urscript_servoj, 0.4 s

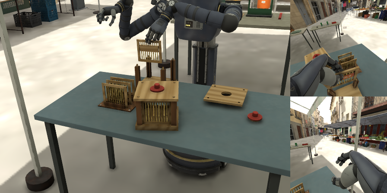R joints 20 54 19 136 32 -91 76, 496 -400 383, 71 19 -68, 56 -75 37, 42, tips 15 18 124, 24 75 125, 7 75 126, -10 40 66, -22 39 60. L joints 92 16 -77 106 55 -83 104, 523 -97 312, 5 -46 -89, -99 -11 0, 2, tips 15 -37 124, 24 -54 126, 6 -55 125, -10 -42 59, -22 -41 53. Torso joints 693. Base. Camera 1951 722 783, -77 -46 -44, -50 87 -5
servoj([0.3524, 0.9360, 0.3236, 2.3765, 0.5637, -1.5944, 1.3218]) # right
rq_move(142) # right
set_thumb([0.015, 0.018, 0.124]) # right
set_index([0.024, 0.075, 0.125]) # right
set_middle([0.007, 0.075, 0.126]) # right
set_ring([-0.010, 0.040, 0.066]) # right
set_little([-0.022, 0.039, 0.060]) # right
servoj([1.6036, 0.2740, -1.3404, 1.8438, 0.9659, -1.4420, 1.8207]) # left
rq_move(249) # left
set_thumb([0.015, -0.037, 0.124]) # left
set_index([0.024, -0.054, 0.126]) # left
set_middle([0.006, -0.055, 0.125]) # left
set_ring([-0.010, -0.042, 0.059]) # left
set_little([-0.022, -0.041, 0.053]) # left
set_torso([0.693])
set_base([0.000, 0.000, 0.0000])

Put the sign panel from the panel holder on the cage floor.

servoj([0.3531, 0.9369, 0.3234, 2.3768, 0.5642, -1.5958, 1.3224]) # right
set_ring([-0.010, 0.040, 0.065]) # right
set_little([-0.021, 0.039, 0.059]) # right
servoj([1.5819, 0.2820, -1.3517, 1.8552, 0.9530, -1.4339, 1.8207]) # left
rq_move(255) # left
set_thumb([0.015, -0.045, 0.122]) # left
set_index([0.023, -0.050, 0.124]) # left
set_middle([0.006, -0.052, 0.124]) # left
set_ring([-0.010, -0.041, 0.059]) # left
set_little([-0.021, -0.040, 0.053]) # left
set_base([0.000, 0.000, -0.0002])
